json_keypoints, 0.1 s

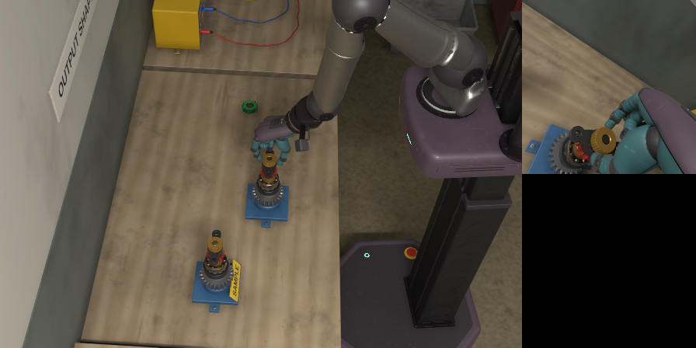R 451 -16 189, 0 0 -100, 96 -29 0, 22, tips 17 20 124, 15 71 126, 7 44 69, -10 42 62, -22 41 56. Base. Camera 576 1091 1536, -6 -62 -78, -100 7 2
{"arm": {"points": [451.1, -16.2, 308.8, 431.1, -10.1, 188.8, 471.6, -22.4, 188.9], "thumb": [16.8, 20.1, 124.4], "index": [15.0, 70.6, 125.7], "middle": [6.8, 44.3, 69.3], "ring": [-9.6, 41.7, 61.6], "little": [-22.0, 40.7, 56.0]}, "base": [0.0, 0.0, 0.000]}

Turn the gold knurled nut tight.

{"arm": {"points": [451.4, -16.4, 308.9, 433.3, -11.0, 188.8, 469.8, -22.0, 188.9], "thumb": [-0.2, 24.1, 124.4], "index": [30.0, 66.6, 125.7], "middle": [6.7, 44.3, 69.4], "ring": [-9.7, 41.7, 60.8], "little": [-21.8, 40.8, 56.1]}, "base": [-0.1, 0.0, 0.000]}
